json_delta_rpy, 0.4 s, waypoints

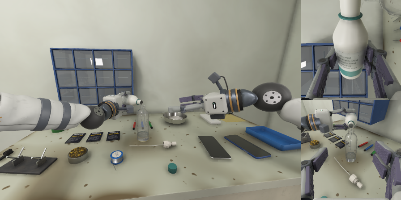R 540 -158 189, 65 72 -26, 74 -67 0, 89. L 712 28 177, 93 -38 1, 1 2 -100, 48. Camera 148 -11 306, 97 -12 -23, -12 -99 0

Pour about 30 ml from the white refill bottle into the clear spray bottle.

{"right": {"position": {"x": -0.1, "y": 0.2, "z": -0.1}}, "left": {"position": {"x": 0.0, "y": 0.0, "z": -3.0}, "rotation": {"roll": -1.6, "pitch": 1.5, "yaw": 0.0}, "grip": 0.37}}
